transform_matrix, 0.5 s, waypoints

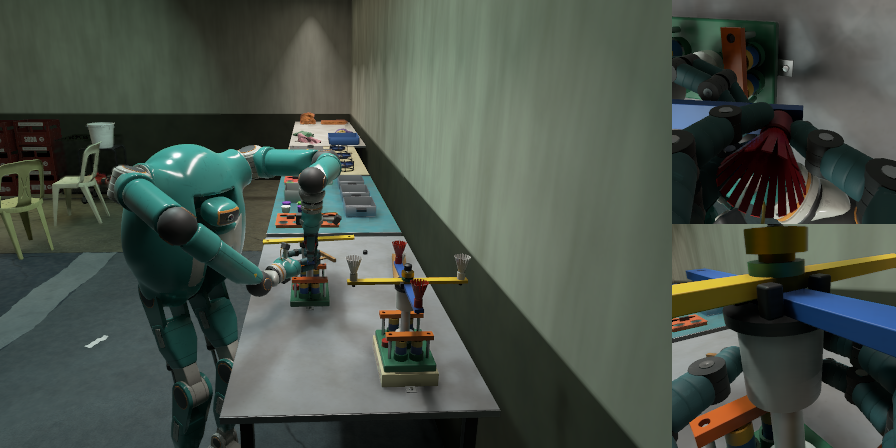R 395 134 945, -8 99 8, 100 8 -3, 42, tips 0 -31 145, 12 28 146, -12 27 147. L 485 38 991, -17 15 -97, 62 -75 -23, 7, tips 0 10 145, 12 -14 147, -12 -13 146. Base. Camera 1394 -1024 1506, -58 76 -29, 79 61 1
right matrix: 0.038 0.996 -0.078 0.395 -0.072 0.081 0.994 0.134 0.997 -0.033 0.075 0.945; gripper: 0.042; thumb: 0.000 -0.031 0.145; index: 0.012 0.028 0.146; middle: -0.012 0.027 0.147
left matrix: 0.762 0.625 -0.169 0.485 0.647 -0.748 0.152 0.038 -0.031 -0.225 -0.974 0.991; gripper: 0.007; thumb: 0.000 0.010 0.145; index: 0.012 -0.014 0.147; middle: -0.012 -0.013 0.146
base: 0.000 0.000 0.000

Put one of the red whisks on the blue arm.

right matrix: 0.030 0.996 -0.080 0.395 -0.069 0.082 0.994 0.135 0.997 -0.024 0.071 0.945; gripper: 0.027; thumb: 0.000 -0.017 0.141; index: 0.012 0.017 0.144; middle: -0.012 0.018 0.145
left matrix: 0.766 0.636 -0.098 0.481 0.643 -0.763 0.073 0.043 -0.028 -0.119 -0.992 1.006; gripper: 0.000; thumb: 0.000 0.001 0.142; index: 0.012 -0.005 0.144; middle: -0.012 -0.006 0.143
